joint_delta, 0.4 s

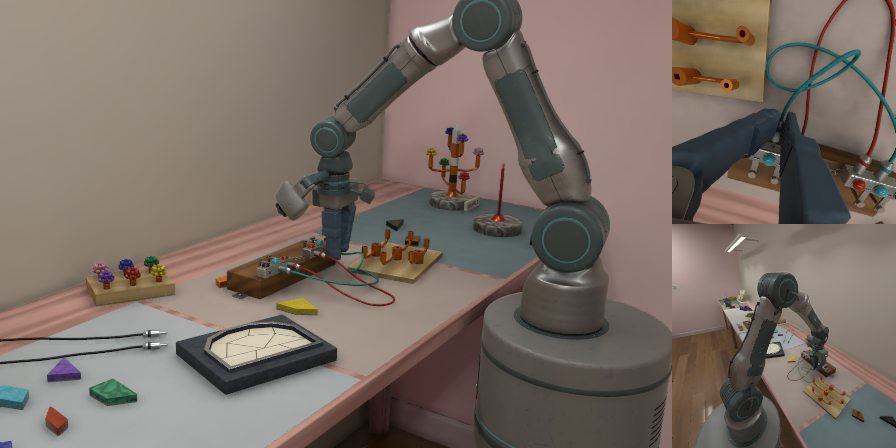R joints -6 21 114 -4 46 13, 502 39 52, -2 -6 -100, 6 100 -6, 8. Torso joints 101. Base. Camera -300 1431 604, 48 -83 -29, -86 -51 3

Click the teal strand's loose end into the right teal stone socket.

R502510483501508497498 B500500500
